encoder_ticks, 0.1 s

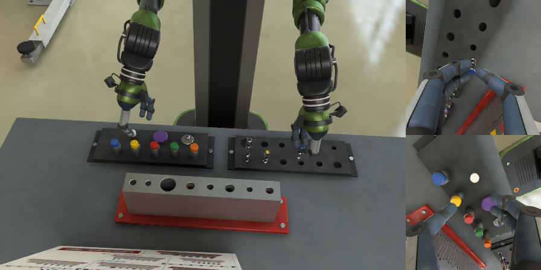R joints -4 -14 107 -21 -58 -147, 436 -231 106, 0 0 -100, -91 41 0, 55, tips 0 -36 146, 12 35 147, -12 35 147. L joints -5 -4 98 -16 -61 -152, 489 210 105, -6 -2 -100, 94 33 -6, 4, tips 0 11 145, 12 -11 146, -12 -10 146. Torso joints 762. Base. Camera 1093 -9 861, -64 -4 -77, -7 100 0
2007,1890,3260,1812,1393,380,55,0,-36,146,12,35,147,-12,35,147,1993,2003,3161,1865,1357,315,4,0,11,145,12,-11,146,-12,-10,146,762,0,0,2048

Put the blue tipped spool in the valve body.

2007,1891,3259,1812,1393,380,55,0,-37,146,12,36,147,-12,36,147,1922,2070,3158,1852,1278,338,0,0,8,144,12,-9,146,-12,-7,145,762,0,0,2048
